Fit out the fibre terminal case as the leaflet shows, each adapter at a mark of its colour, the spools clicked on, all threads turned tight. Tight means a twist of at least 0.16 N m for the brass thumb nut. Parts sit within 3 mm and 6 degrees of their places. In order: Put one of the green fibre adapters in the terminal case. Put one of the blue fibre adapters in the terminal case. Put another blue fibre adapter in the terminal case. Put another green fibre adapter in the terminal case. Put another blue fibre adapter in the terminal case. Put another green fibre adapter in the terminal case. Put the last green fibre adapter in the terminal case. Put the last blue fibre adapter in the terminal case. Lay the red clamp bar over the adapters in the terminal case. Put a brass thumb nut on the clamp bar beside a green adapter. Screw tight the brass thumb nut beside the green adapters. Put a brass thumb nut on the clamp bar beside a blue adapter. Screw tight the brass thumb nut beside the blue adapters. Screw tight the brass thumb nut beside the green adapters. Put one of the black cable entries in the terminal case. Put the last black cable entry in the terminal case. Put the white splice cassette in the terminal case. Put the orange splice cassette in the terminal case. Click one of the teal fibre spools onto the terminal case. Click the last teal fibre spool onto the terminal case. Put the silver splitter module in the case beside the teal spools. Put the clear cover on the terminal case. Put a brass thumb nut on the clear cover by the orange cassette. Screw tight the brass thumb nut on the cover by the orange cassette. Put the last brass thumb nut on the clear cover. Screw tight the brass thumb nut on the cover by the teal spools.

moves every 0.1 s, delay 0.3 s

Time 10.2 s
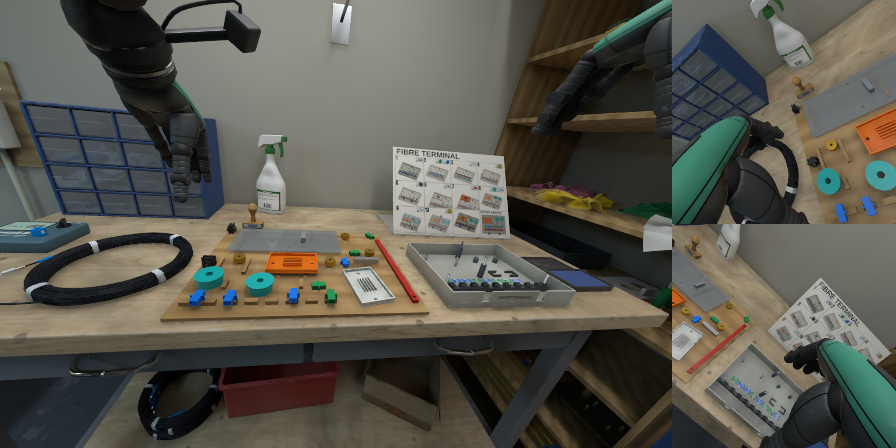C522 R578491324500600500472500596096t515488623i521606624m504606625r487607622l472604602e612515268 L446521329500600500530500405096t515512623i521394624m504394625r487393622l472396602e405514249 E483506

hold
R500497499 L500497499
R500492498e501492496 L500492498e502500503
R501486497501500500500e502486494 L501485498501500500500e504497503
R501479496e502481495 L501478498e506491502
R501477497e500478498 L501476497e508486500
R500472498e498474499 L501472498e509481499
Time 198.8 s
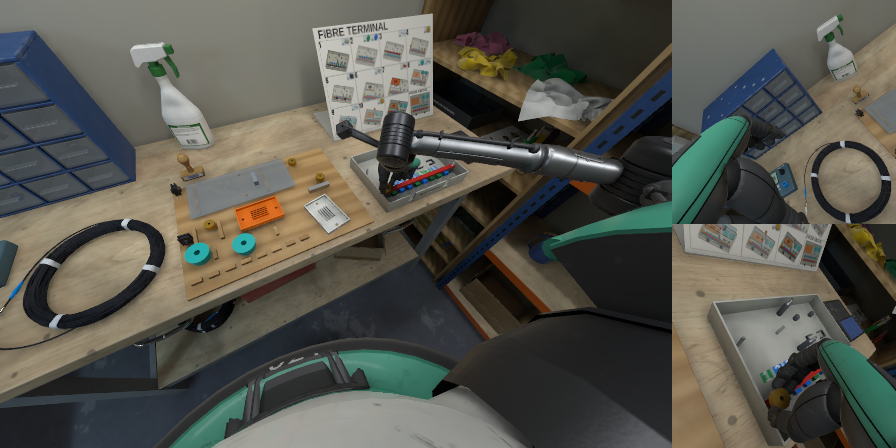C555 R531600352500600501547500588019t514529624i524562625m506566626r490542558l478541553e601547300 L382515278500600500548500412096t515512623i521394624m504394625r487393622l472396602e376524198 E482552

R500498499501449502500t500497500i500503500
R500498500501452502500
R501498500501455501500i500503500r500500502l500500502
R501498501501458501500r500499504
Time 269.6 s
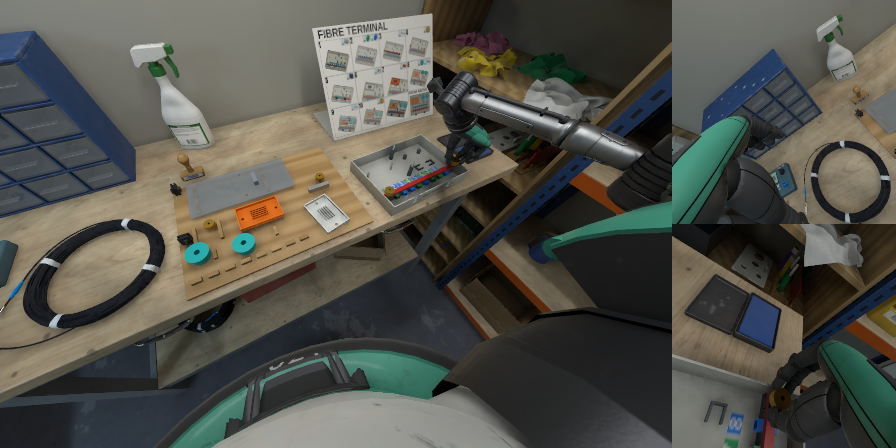C555 R583600379503600502596497527018t514529624i524561625m506564626r490543556l478542551e603544298 L382514278500600500548500412096t515512623i521394624m504394625r487393622l472396602e375524198 E482552

Rt501496500m500506500r500500503
Ri500504500m500505500r500499505l501498505
Ri500502500r500497505l501499503
R500500500500499500500t500498500i500503500r500498506l501498506
R500500499499493500500t500496500i500505500m500503500r500500503
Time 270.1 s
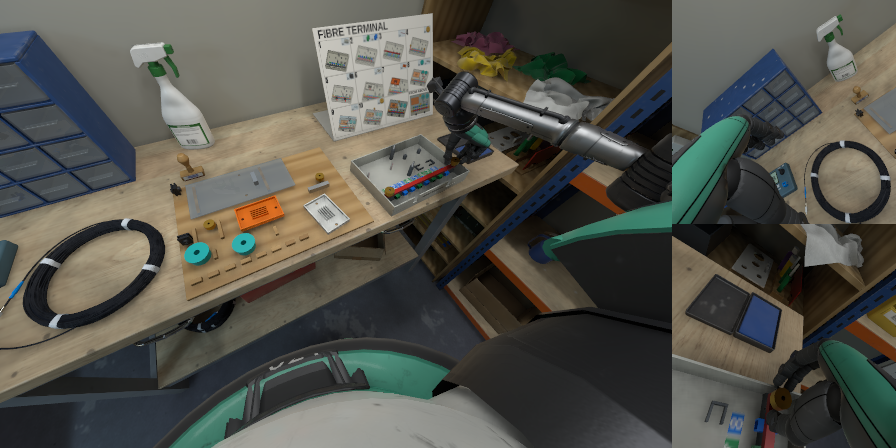C555 R583600379503600502596497527029t514525624i524568625m506569626r490543557l478541552e603544298 L382514278500600500548500412096t515512623i521394624m504394625r487393622l472396602e375524198 E482552

R500500499499486501500t500496500r500500503l500499504
R500499499499483501500r500500502l500500502
R500499499499482502500
R500499500499482502500
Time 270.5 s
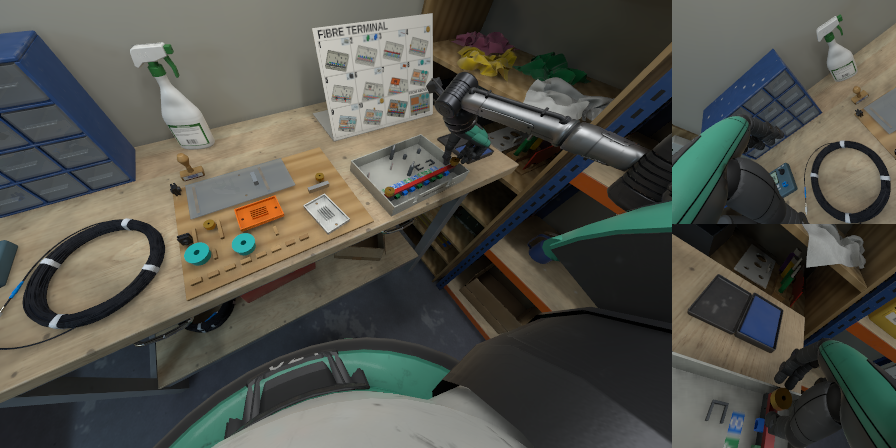C555 R583600379502600502595497530034t515522624i524571625m506572626r490541564l479539558e603544298 L382514278500600500548500412096t515512623i521394624m504394625r487393622l472396602e375524198 E482552

R501499500500480501500
R500499500500469501500
R500498499500456501500
R500497498500448501500
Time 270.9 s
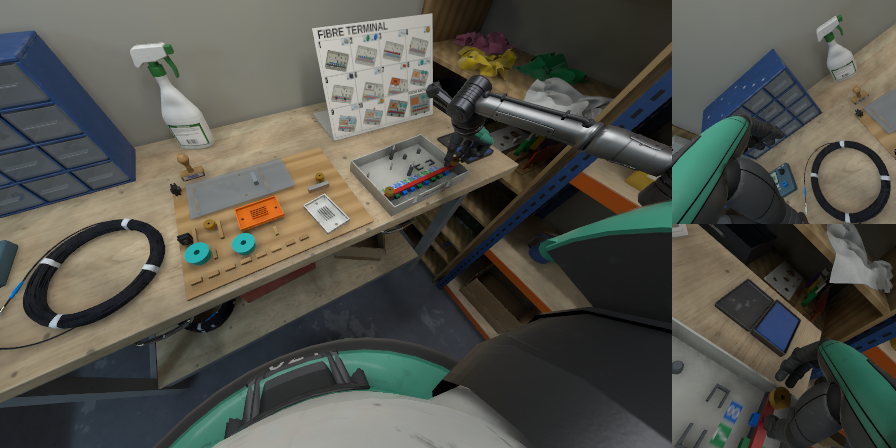C555 R583600379501600500586499550039t515520624i524574625m506574626r490541565l478539559e608542293 L382514278500600500548500412096t515512623i521394624m504394625r487393622l472396602e375524198 E482552

R500497498501447501500
R500498499502452501500
R500498500501457501500
R501498501501459501500
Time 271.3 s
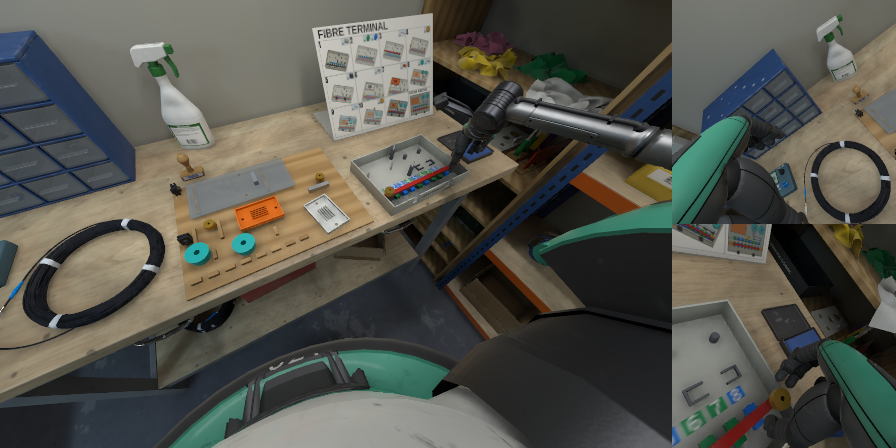C555 R583600379500600499542501591039t515520624i524574625m506574626r490541566l478539559e616536283 L382514278500600500548500412096t515512623i521394624m504394625r487393622l472396602e375524198 E482552

R502498501501461501500
R502499501501462500500
R501500501501460500500
R501500501501457501500
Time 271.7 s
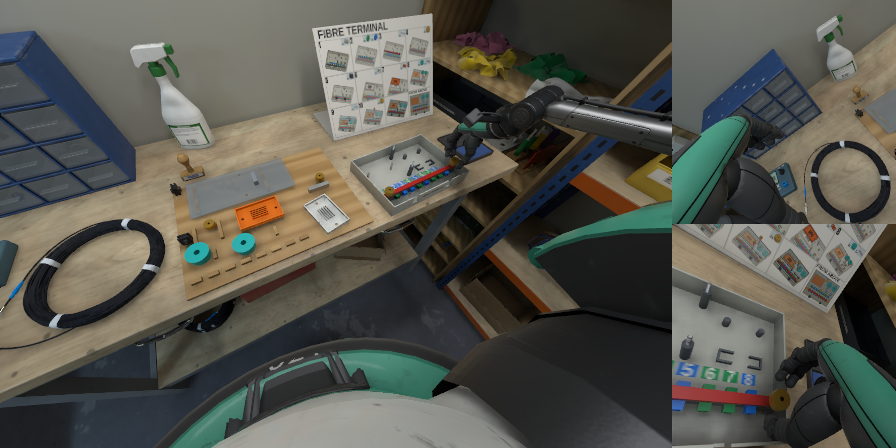C555 R583599378500600499486501599039t515520624i524574625m506574626r490541566l478539559e618532278 L382514278500600500548500412096t515512623i521394624m504394625r487393622l472396602e375524198 E482552

R500500501500453501500e483515528
R499499502500450500500
R499498502501448500500
R500501501500449499500
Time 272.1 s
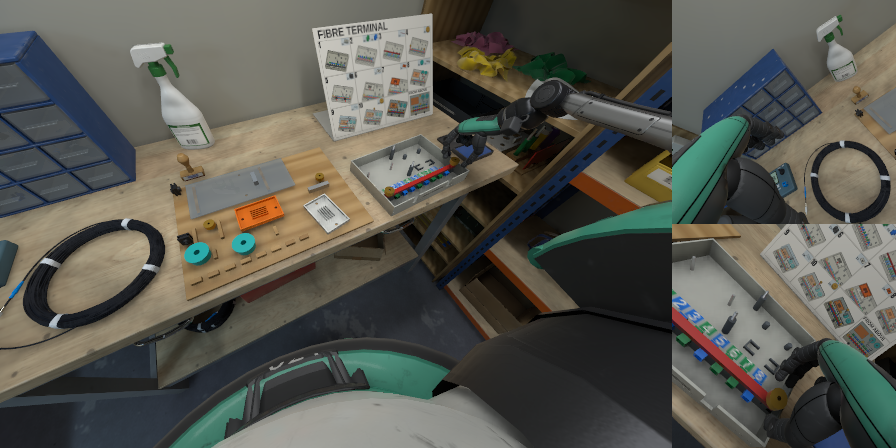C555 R583599378501600500434500575039t515520624i524574625m506574626r490541566l478539559e616535283 L382514278500600500548500412096t515512623i521394624m504394625r487393622l472396602e375524198 E482552

R500500501500454499500
R499500500499472499500
R500499499499489499500
hold
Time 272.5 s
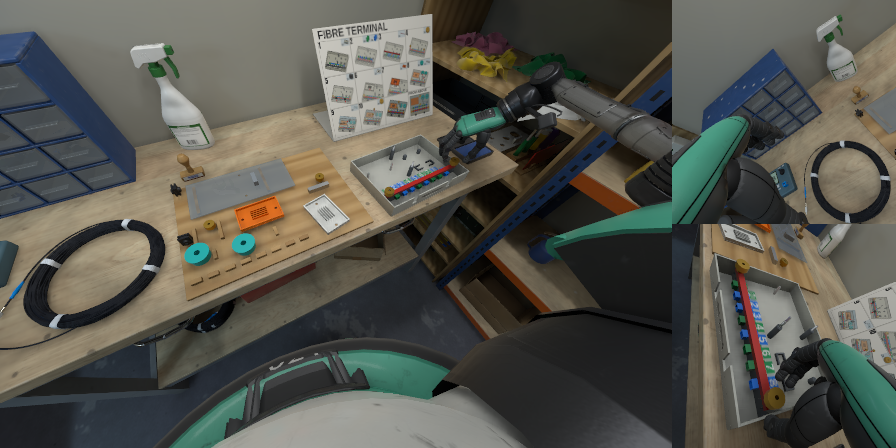C555 R583600379499600501400499505039t515520624i524574625m506574626r490541566l478539559e603542299 L382515278500600500548500412096t515512623i521394624m504394625r487393622l472396602e375524198 E482552

hold
hold
R500501500t500501500m500499500
R499503498t500502500
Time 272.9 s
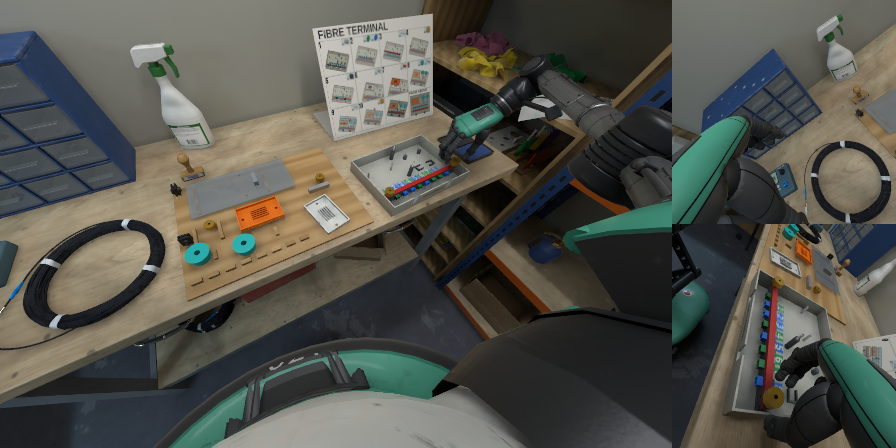C555 R583599379499600500402499480039t515520624i524574625m506574626r490541566l478539559e593543307 L382515278500600500548500412096t515512623i521394624m504394625r487393622l472396602e375524198 E482552

R500504496t501509499i500496500m500495499l501500499
R501503497500501500500t500502500i500498500m500497500l501500500
R501502499t500504500i500493500m500495500
R500501500500501500500t499502500i500495500m500495500
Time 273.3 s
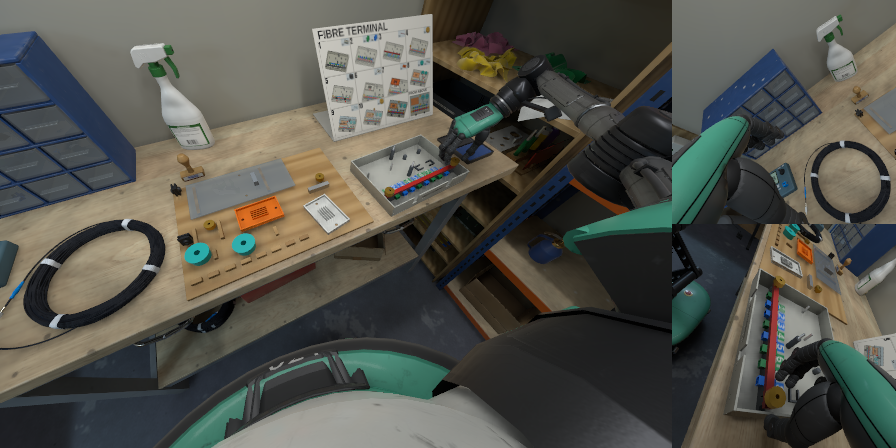C555 R583600378500600500402500480038t515520624i524574625m506574626r490541566l478539559e594543306 L382515278500600500548500412096t515512623i521394624m504394625r487393622l472396602e375524198 E482552

R499501500500504500500t500503500i500495500m500495500
R499500500500522500500t500504500i500495500m500495500e528495477
R500500499500541500500
R501499497500551501500t500504499m500497499
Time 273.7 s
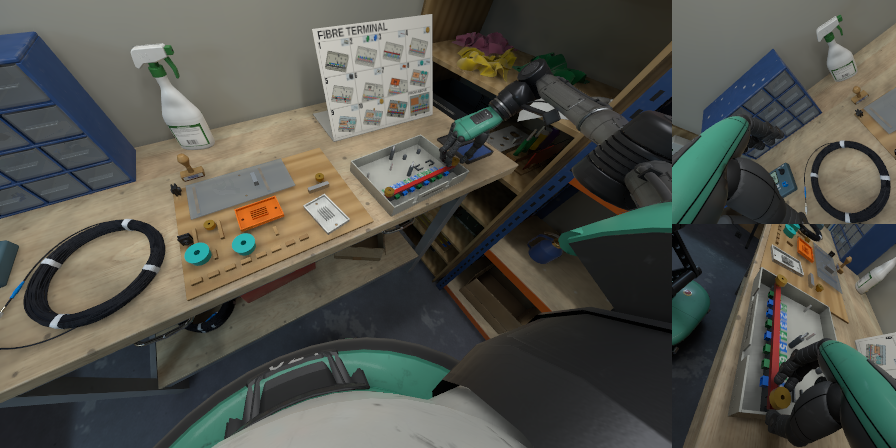C555 R583601378500600500402500481028t515525624i524568625m506568625r490541566l479539559e595544306 L382515278500600500548500412096t515512623i521394624m504394625r487393622l472396602e375524198 E482552

R499498497500553501500t503517495i499493498m500492497r500500498l500500498
R497498498500550501500t506528490i498488495m500488494r500500497l500500497
R496498498500547502500t509524492i498490496m500489495
R496498498500544502500t511520495i498489497m499492497r500500497l501500497
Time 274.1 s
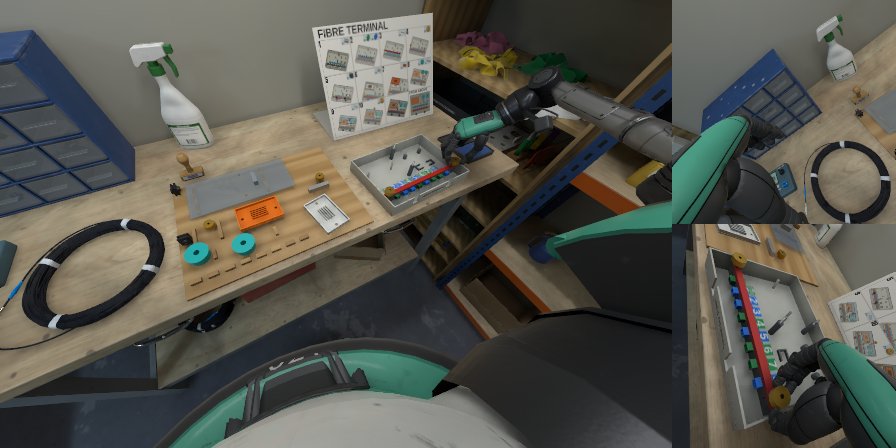C555 R584601378501600500404501528022t511527624i524564626m506564625r490541566l479539559e609540292 L382514278500600500548500412096t515512623i521394624m504394625r487393622l472396602e375524198 E482552

R496497498500540501500t510495503i500501501m500506503r500500502l500500502
R495497498500538500500t508498502m500503502r500500503
R494498499500538500500t508503500i500499499m501500500r500500501l500500501
R495499500500540500500t503505499i500499499m500499499r500500497l500501498
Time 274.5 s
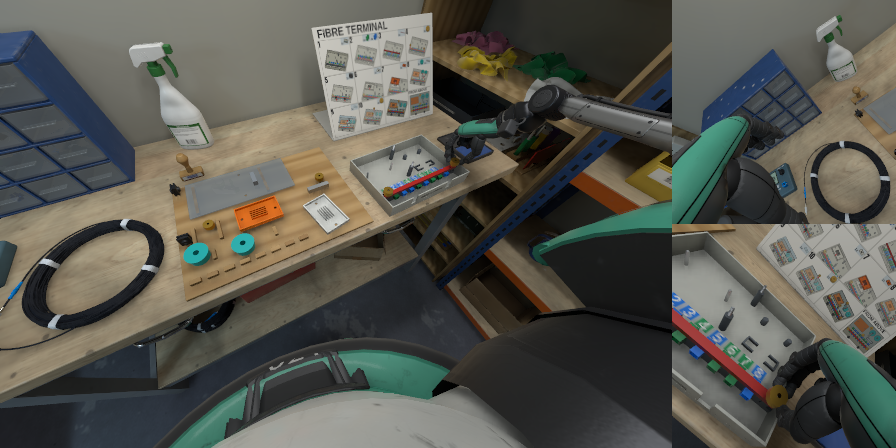C556 R584601378500600499443501582010t507535622i523563625m506558623r490541562l479539556e617533280 L382514278500600500548500412096t515512623i521394624m504394625r487393622l472396602e375524198 E482552

R497500501500542500500i500499500m500497500
R497500502501547500500t502504500m500497500
R498499502500551499500t502505499i500498500
R498499503500553499500t503505500i500499500
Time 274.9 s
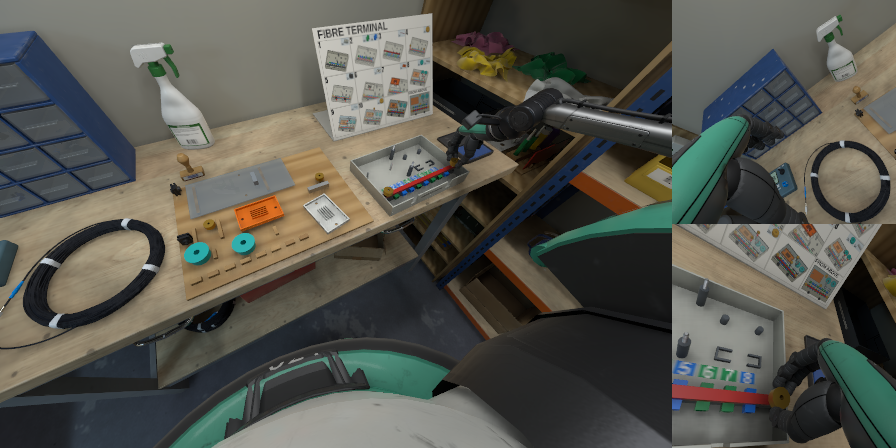C555 R583600378500600499496501600018t512530624i523564625m507563625r490541563l479539557e618532278 L382514278500600500548500412096t515512623i521394624m504394625r487393622l472396602e375524198 E482552

R499500503500554499500t503504499m500498499e475519536
R499499503500554499500r500500501
R499499503499548499500t503503500m500499500
R499499502499529499500t501501500m500499500r499500500
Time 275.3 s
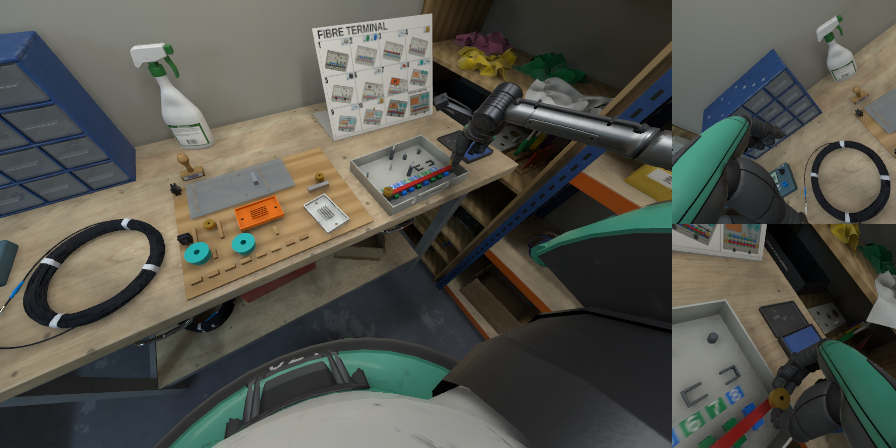C555 R583600378499600500561500579018t510530624i524563625m507563626r490540561l479540556e614538286 L382514278500600500548500412096t515512623i521394624m504394625r487393622l472396602e375524198 E482552

R499499502500505499500t500499500i500501500m500501500r500500499
R500499501500477500500i500502500
R499499499500457500500t499498500i500503500m500501500
R499499498500448500500t500498500i500504500m500502500
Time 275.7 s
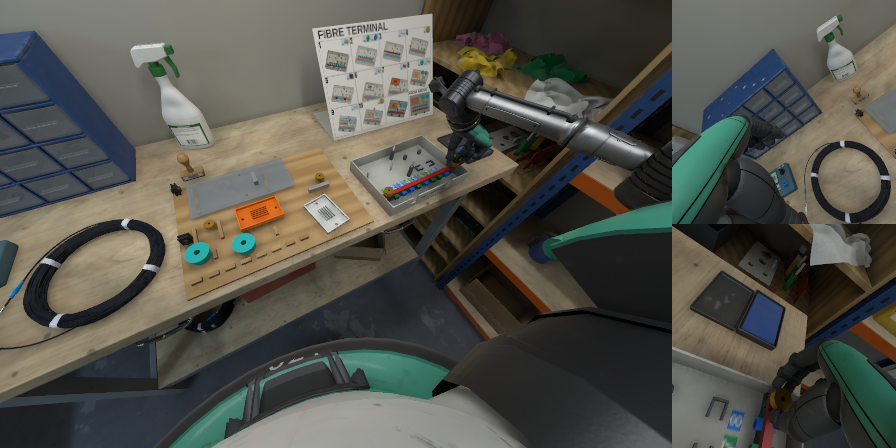C555 R583600378499600500595500530019t511529625i523563625m507564626r491540562l479540556e604544298 L382515278500600500548500412096t515512623i521394624m504394625r487393622l472396602e375524198 E482552

R499499498501446501500t501495500i500506500m500507499r500500501l500500501
R500499498501446501500t503496500m500506499r500500502l500500502
R500499498501448501500t503498500m500503499l500499502
R500499499501452501500t503500500r500500502l500499502
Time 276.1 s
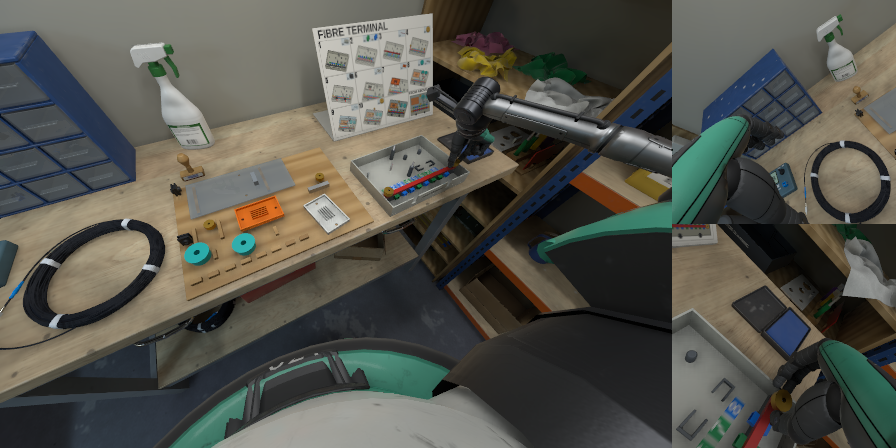C555 R583600379500600500571500571024t510527625i523565625m507566626r491540561l479540556e611539289 L382515278500600500548500412096t515512623i521394624m504394625r487393622l472396602e375524198 E482552

R501499500501457501500r500500502
R502499501501460501500l501500502
R503499501501462501500r499500502
R502500501501462500500
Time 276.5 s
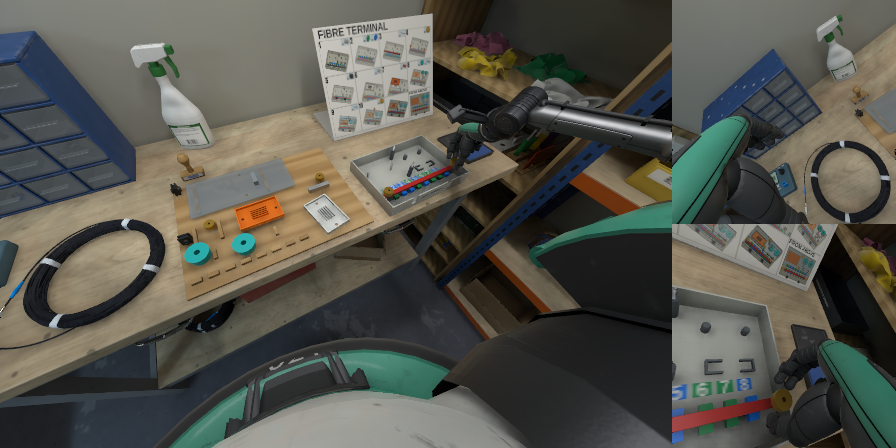C555 R582600378500600499505501600032t513523625i523570625m507571625r491540563l478539558e618532279 L382515278500600500548500412096t515512623i521394624m504394625r487393622l472396602e375524198 E482552

R501500501501460500500t501500500
R501500501501457501500
R501500501500454501500e483515528
R501500501500450500500
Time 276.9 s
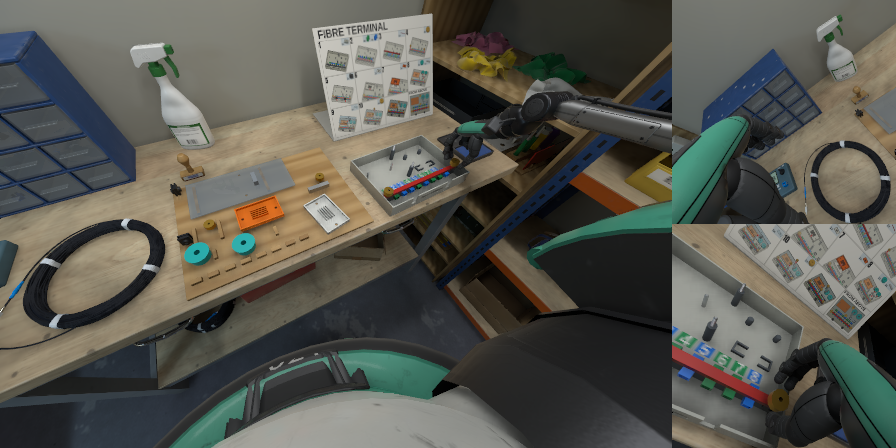C555 R583600378501600500450501587032t514523625i523570625m507570625r490540566l479539560e618533279 L382515278500600500548500412096t515512623i521394624m504394625r487393622l472396602e375524198 E482552

R501499501501448499500
R501502500500448499500
R500501501500456499500t500506500i500496500m500496500
R499500500499475499500i500495500m500495500
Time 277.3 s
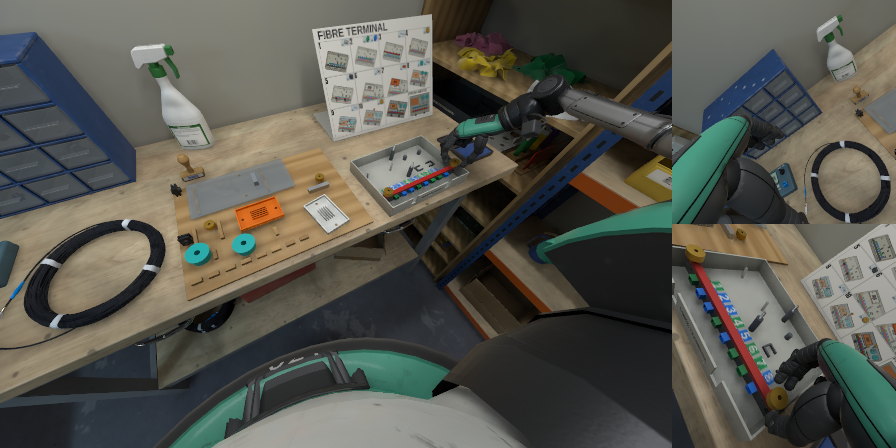C555 R583601378500600500408500539032t515523625i523570625m507570625r490540566l479539560e611539290 L382515278500600500548500412096t515512623i521394624m504394625r487393622l472396602e375524198 E482552

R500500499499492499500t500506500i500495500
R502500498499500499500t500502499i500499500m499500500
R501501499499509499500t501509498i500496499m500497499r500500499l500500498
R500501500499528499500t501515496i499493498m500494498r500500497l500500497
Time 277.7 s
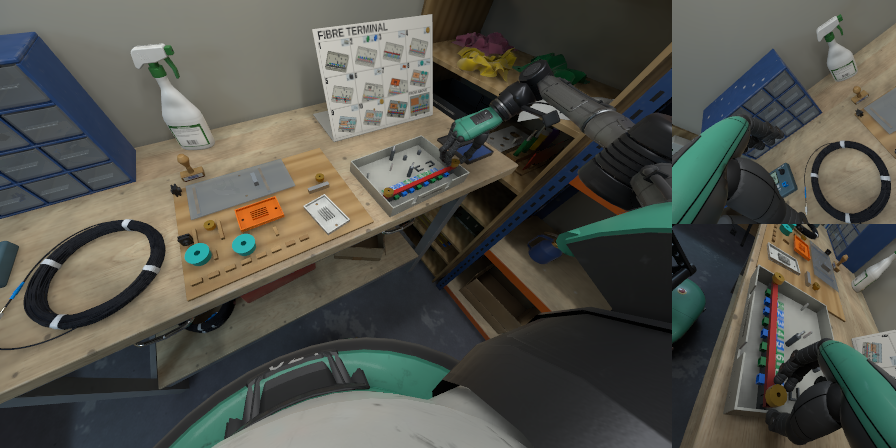C555 R583601378499600501402499481025t515527625i523567625m507567625r490540566l479539560e596543305 L382515278500600500548500412096t515512623i521394624m504394625r487393622l472396602e375524197 E482552

R500500499500545500500t501512496i499494498m500495498l501500497
R499498498500552501500t502513496i499493498m500496498r500500497l501501497
R498498498500552501500t505512496i499493498r500500497
R497498498500549501500t507512496l500500498
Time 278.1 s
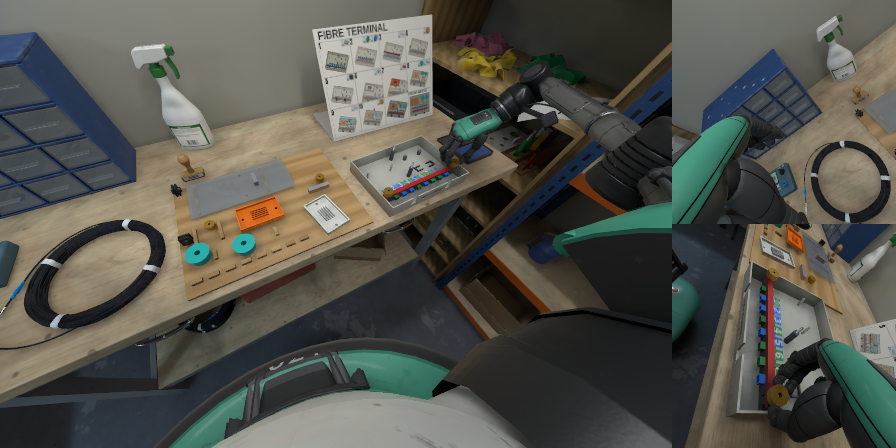C555 R583602378501600500400501498018t515531624i524566625m506564624r490540565l479539558e600544301 L382515278500600500548500412096t515512623i521394624m504394625r487393622l472396602e375524198 E482552

R496498498501546501500t508514496i499492498m500497499r500500497l500500498
R495498498501543501500t509512497i499493498m500498500l500500498
R495498498500540501500t508509499i499495499m500499501r500501497l500501498
R494498499500538501500t508507499l500501498
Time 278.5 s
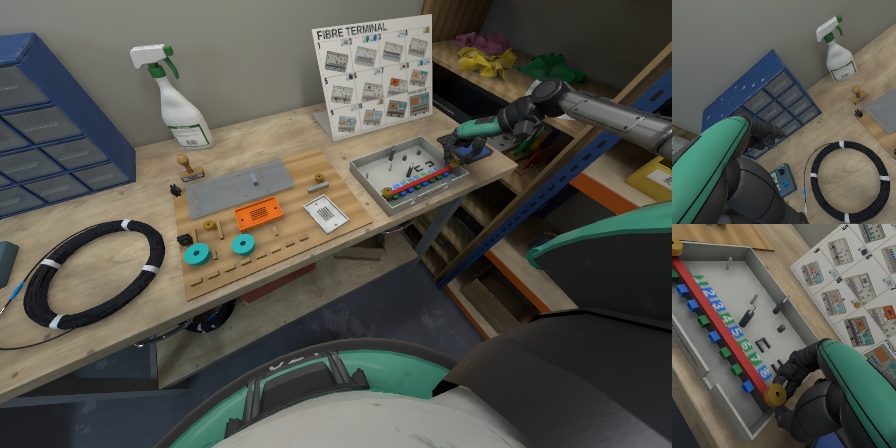C555 R584602378501600499418501558013t507534622i524564625m506560623r490540561l479540556e615537284 L382515278500600500548500412096t515512623i521394624m504394625r487393622l472396602e375524198 E482552

R493498500500538501500t508506499m500501501r500501498l500501498
R493498501500540500500t508504500i500496500r500501498
R494498501500543500500t508502501i500498500m500502501r500502499
R495498502501548500500t508501501m500502501r500501501l501500501
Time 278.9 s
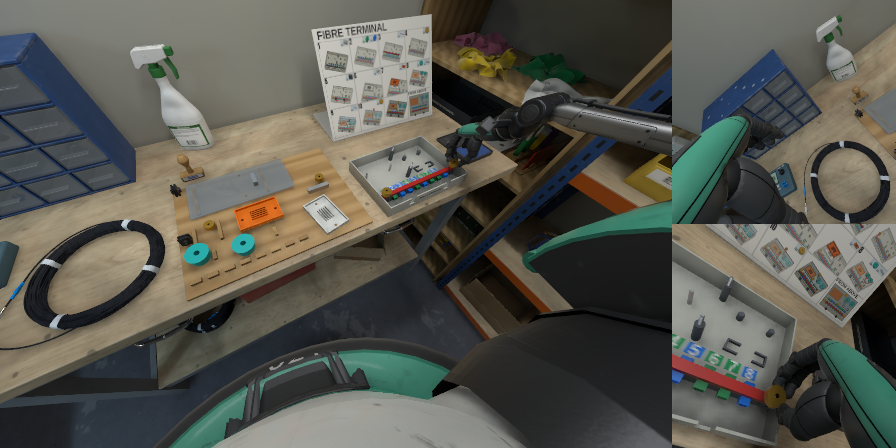C555 R584601378501600499472501596009t507536622i523563625m506559623r490541558l478541553e618532278 L382515278500600500548500412096t515512623i521394624m504394625r487393622l472396602e375524198 E482552

R496499503501552499500r500500503l501499502e485517527
R496499504500553499500t508502500i500499500m500501501r500499504l501499503e478519535
R497498505500554499500t509502500i500501500r500499504l500499503
R498499505500554499500m500501500r500499503l500499503
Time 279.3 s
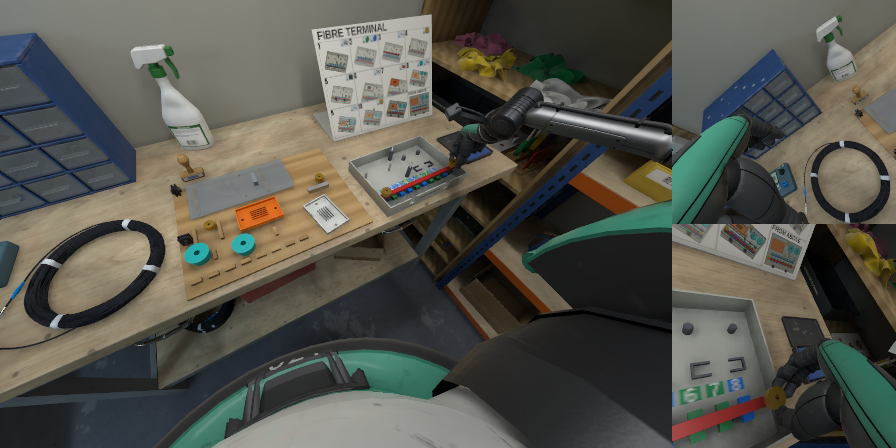C555 R584601378499600499533501594012t507534623i524562625m506560624r490542557l478541552e617535281 L382515278500600500548500412096t515512623i521394624m504394625r487393622l472396602e375524198 E482552

R499498505500543499500t504502500r500500501l500500501
R500498503499523499500t498503499m500500499r500500498l500501498
R501499502500496499500t497502499i500501500l500501498
R501499501500469499500t498501499i500502500m500501500
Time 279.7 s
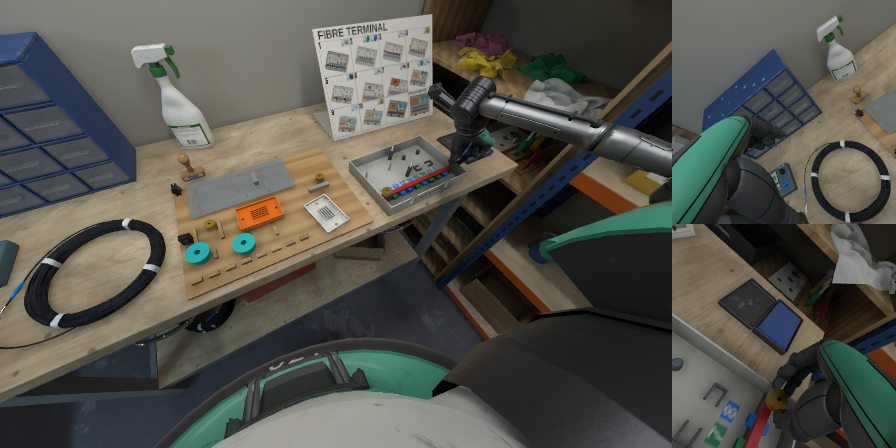C555 R583600378499600501589501545017t508529624i524562625m506561625r490541561l478540556e607542294 L382515278500600500548500412096t515512623i521394624m504394625r487393622l472396602e375524198 E482552

R501499499500453500500t500500499i500503500m500501500
R500499498500447500500t500500499i500503500m500503500r500501500
R500499498501446500500t503496499i500506500m500506500r500500502l500500501
R500499499501446501500t506495500r500499503l501498503
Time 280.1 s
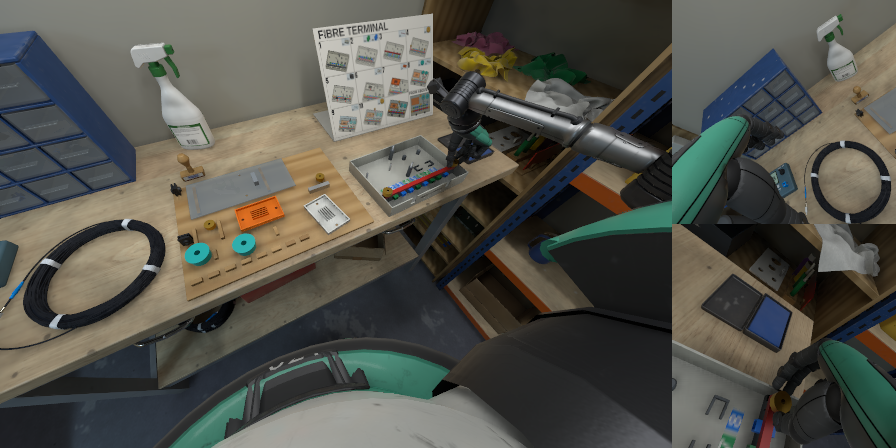C555 R583600379500600500589500545021t507527624i524563625m506563625r490541560l478540554e607543294 L382515278500600500548500412096t515512623i521394624m504394625r487393622l472396602e375524198 E482552

R500499499501449501500t506497501m500504501r500498503
R501499499501454501500t505500501r500499503l501499504
R501499500501458501500
R502499501502460501500r500500502
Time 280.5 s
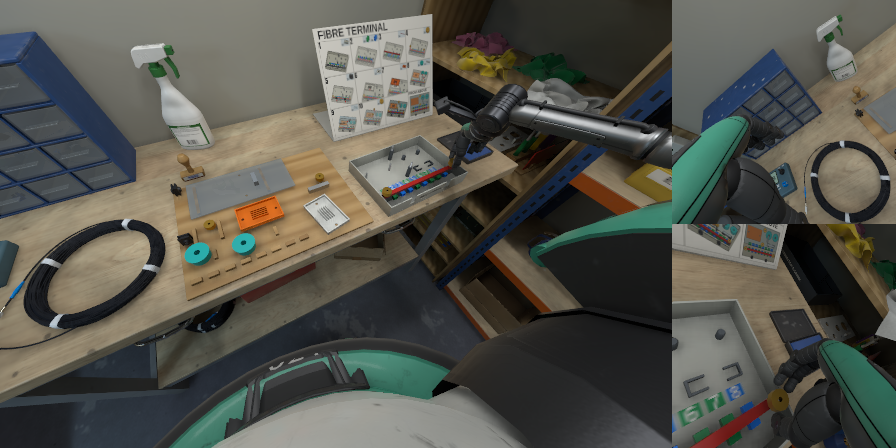C555 R583600378500600499534501594029t510524623i524569625m506568625r490541561l478540555e616535282 L382515278500600500548500412096t515512623i521394624m504394625r487393622l472396602e375524198 E482552

R502499501502461501500r500500502
R502499501501461500500
R501499501501459500500
R501499501501457501500
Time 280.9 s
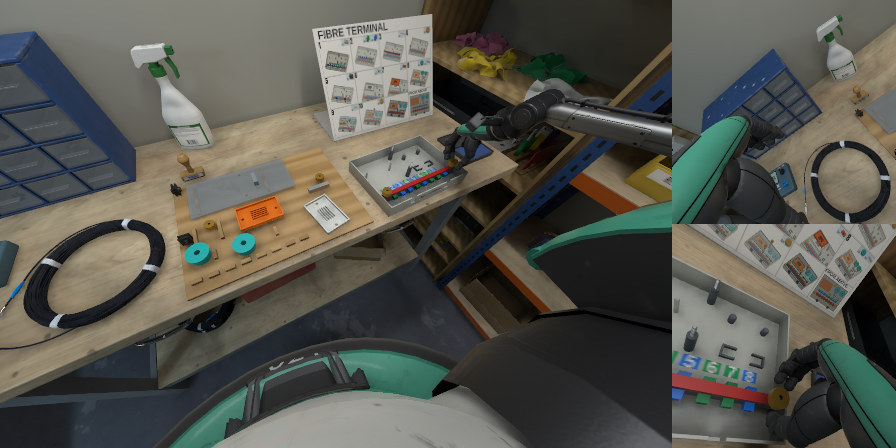C555 R583601378500600499472501596031t514524624i524570625m506570626r490540564l479539559e619532278 L382515278500600500548500412096t515512623i521394624m504394625r487393622l472396602e375524198 E482552

R501500501500453500500e481516531
R501500501500449500500
R501499502501448500500
R501502501500448499500
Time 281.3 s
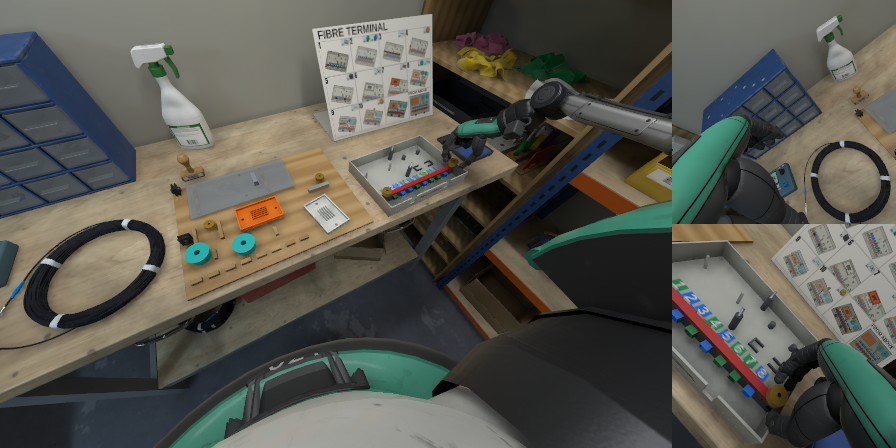C555 R583600378500600500423500564031t514524624i524570625m506570626r490540566l479539559e616536283 L382515278500600500548500412096t515512623i521394624m504394625r487393622l472396602e375524198 E482552

R500501500500461499500
R499500499499481499500
hold
R502500499
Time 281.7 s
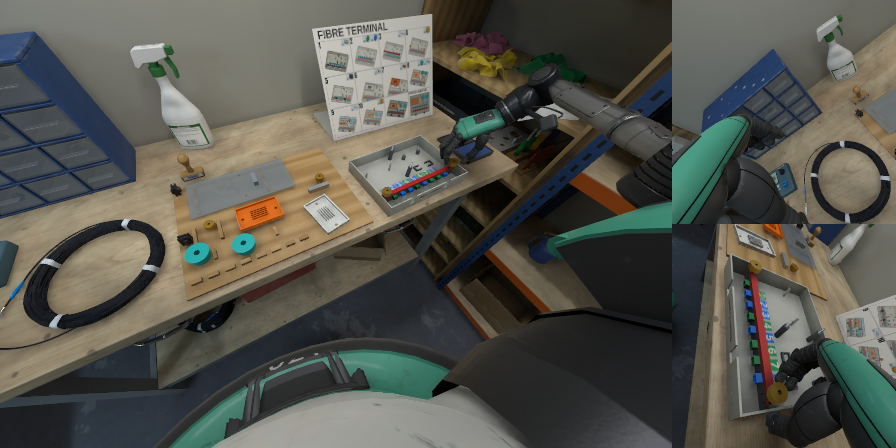C555 R584601378499600501400499497032t514524624i524571625m506570626r490540566l479539559e601543300 L382515278500600500548500412096t515512623i521394624m504394625r487393622l472396602e375524198 E482552

hold
Rt501501500i500501500m500499500
R498500499t501505500i500496500m500494500
R497500498
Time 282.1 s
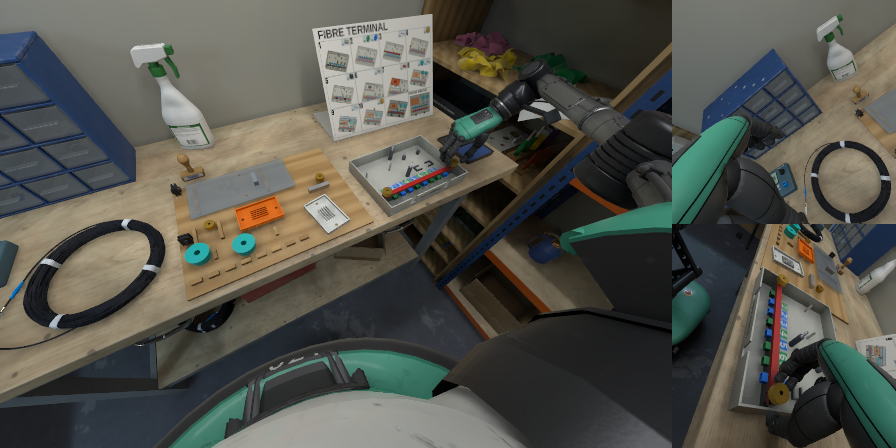C555 R583601378500600500402500480031t514524624i524570625m506570626r490540566l479539559e595543306 L382515278500600500548500412096t515512623i521394624m504394625r487393622l472396602e375524198 E482552

R497500497500501500500t500505500m500495500
Rt500503500i500496500m500499499
R500500499500514500500t500502499i500499500m500498499
R500500499500534500500t501510497i499496499m500494498r500501498l500500498
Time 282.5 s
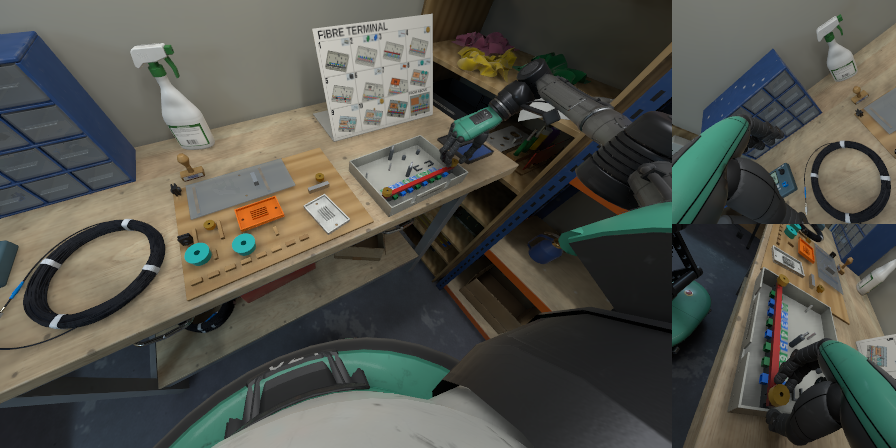C555 R583601377500600500402500480024t515527624i524568625m506566626r490540566l479539559e596543305 L382515278500600500548500412096t515512623i521394624m504394625r487393622l472396602e375524198 E482552

R500499498500549501500t501516495i499494498m499491497r500500497
R499498498500553501500t503518494l501500497
R498498498500551501500t507519494i499493498m499491496r500500497
R497498497500548501500t508519495i499492498m500491497r500500497l501501497
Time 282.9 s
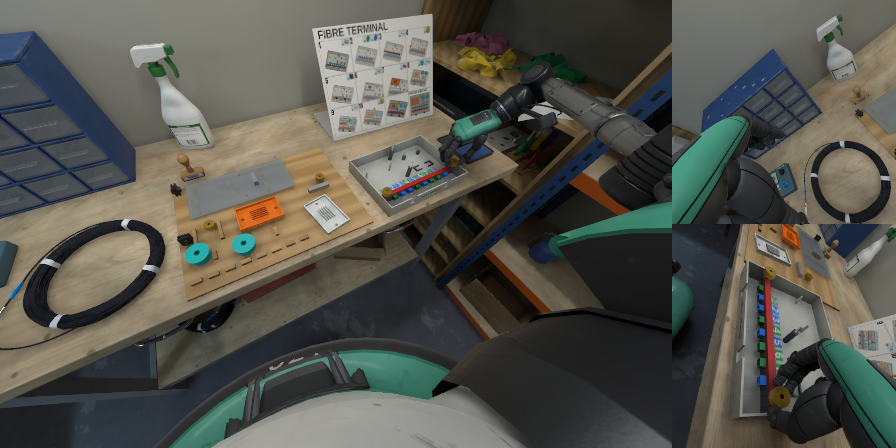C555 R583601377501600500400501494021t515529624i524565625m506564625r490540566l479539559e603543298 L382515278500600500548500412096t515512623i521394624m504394625r487393622l472396602e375524198 E482552

R496498497500545502500t509515496i499493498m500495498r500500497
R496498498500542501500t507509498m501497500r500500497l500500498
R495498498500539501500t507507499i499495499m500499500r500500497l500500498
R494498499500538501500t506504499i499497499m501500500l500500498
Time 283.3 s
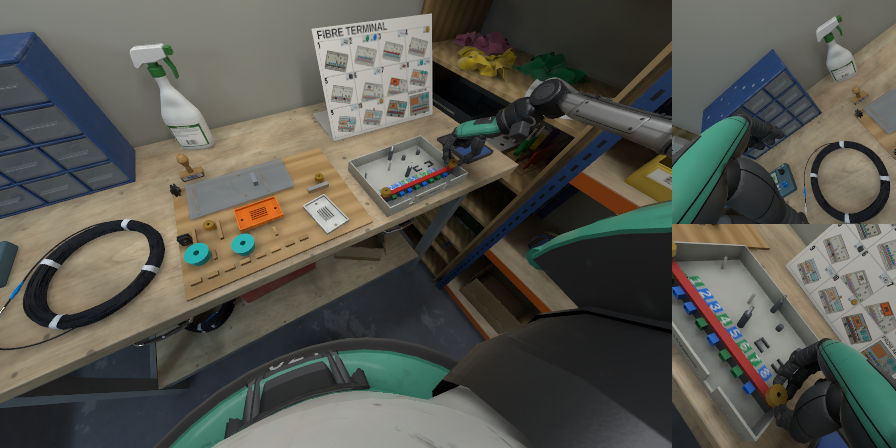C555 R583601377501600499427501568011t509535622i524565625m505558623r491540562l480539556e616535282 L382515278500600500548500412096t515512623i521394624m504394625r487393622l472396602e375524198 E482552

R494499499500539501500t506502500i499498500r499501498
R494499500500541500500t506500500i500499500m500501500l500501499
R494499501500545499500t506500500i500501500m500501500r499502500l500501501
R495499502500549499500t505500501r500501502l500500502
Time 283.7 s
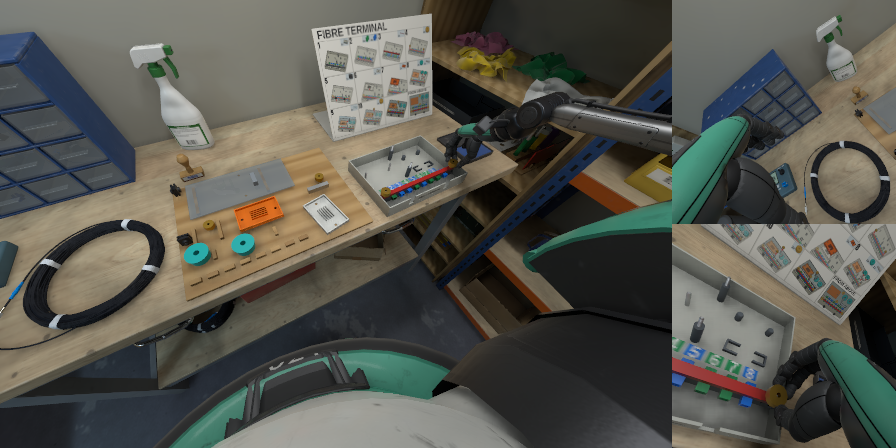C555 R583601377500600499469501595012t509534623i524564625m506558624r491540559l479540553e618531277 L382515278500600500548500412096t515512623i521394624m504394625r487393622l472396602e375524198 E482552

R496499503500552499500t504503500m500499500r500501503e483519529
R498498504500553499500t503508498i499497499m500497499r500500501e478518534
R499498504500554499500t501510497i499496499m500495498r500501499l500501499
R500498503500553499500t501509498
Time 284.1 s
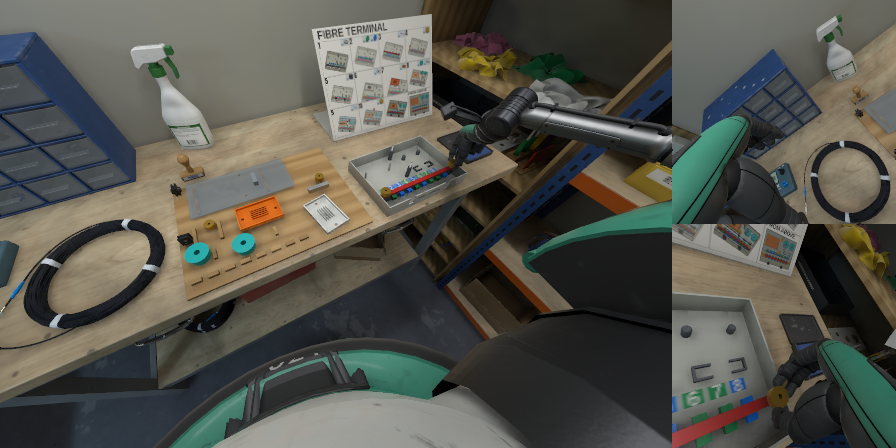C555 R583601377500600499539501592018t511530624i524566625m506561624r490541558l479541553e616535282 L382515278500600500548500412096t515512623i521394624m504394625r487393622l472396602e375524198 E482552

R500498503500537499500t501504499i500501500m500498499l500500499
Rt502499500i501503500m500501500r500499501l500499501
R500498501500487499500t502498500i501504500m500501500
R499498500500463500500t502498500i501504501m500502500
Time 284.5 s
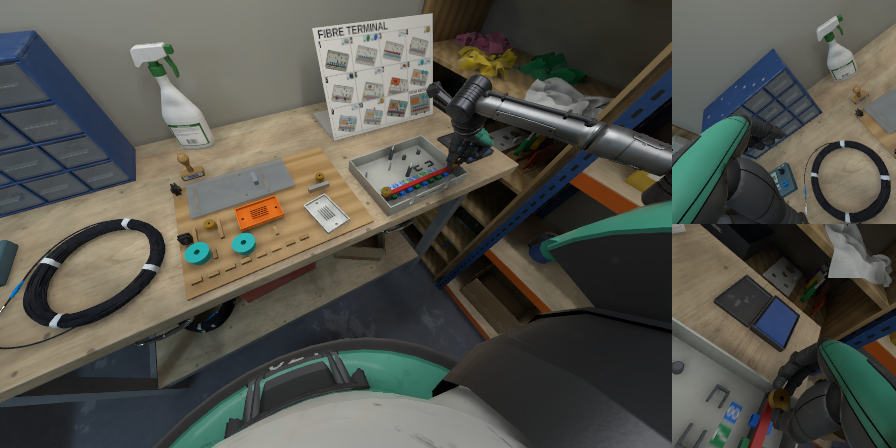C555 R582600377499600500591501541017t510530624i523563624m506562625r490542559l478541553e606542295 L382514278500600500548500412096t515512623i521394624m504394625r487393622l472396602e375524198 E482552

R499499499500450500500t501498500i500504501m500502500
R499499498501447501500t500497500i500504501m500504500
R499499498501447501500t501496500i500502500m500504500
R500499498501447501500t502497500m500504500r500500502l501500502
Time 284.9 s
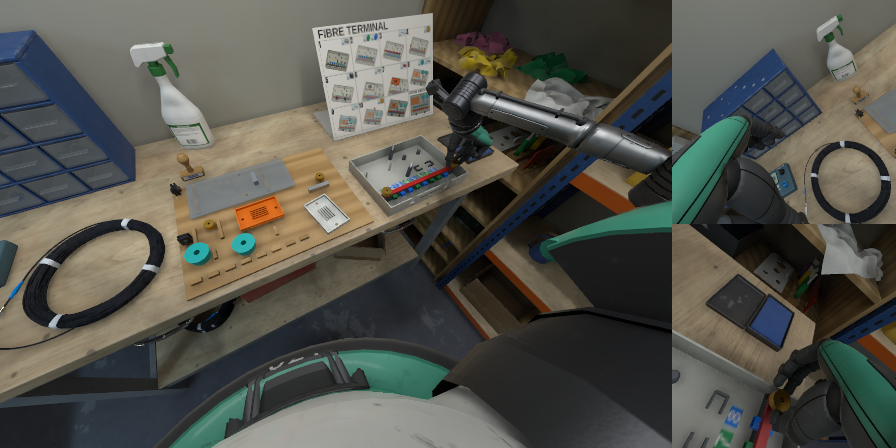C555 R582600378500600500587500550023t511527624i524566624m506564625r490541560l478540554e608542293 L382514278500600500548500412096t515512623i521394624m504394625r487393622l472396602e375524198 E482552

R500499499501450501500r500498503
R501499499501455501500t502500500r500498503l500500502
R501499500501459501500r500499503l500500502
R502500501501461501500
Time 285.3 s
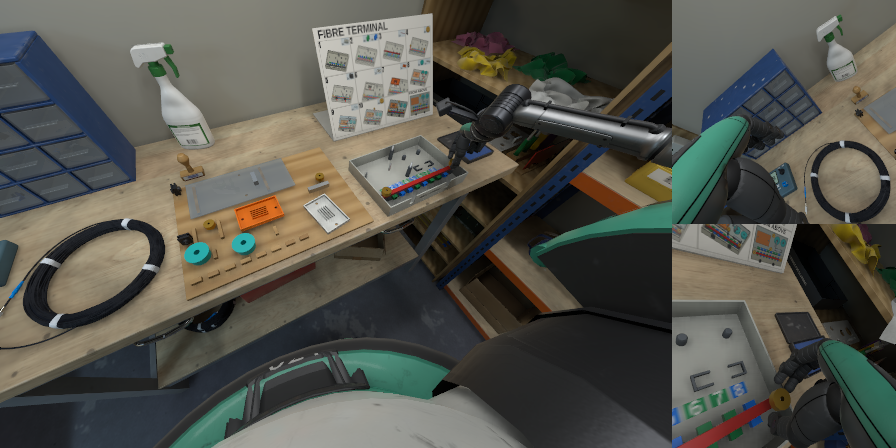C555 R582600377500600500538500593030t512524624i524570625m506568625r490541560l478540554e617534281 L382514278500600500548500412096t515512623i521394624m504394625r487393622l472396602e375524198 E482552

R502500502501462501500l500500502
R502499502501461500500r500500502
R501499501501459500500t501500500r500501502
R501499501501456501500l501500501
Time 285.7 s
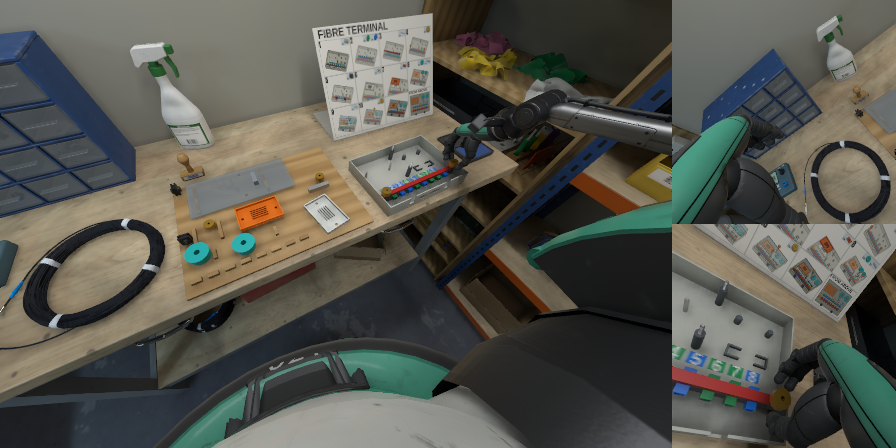C555 R582600377500600499474501597031t514523624i524570625m506570625r490539564l478540557e619531277 L382514278500600500548500412096t515512623i521394624m504394625r487393622l472396602e375524198 E482552

R501500501501451501500e480517532
R501501501501448500500
R501500501501447499500l500499501
R501502500500450499500t500502500i500498500m500498500
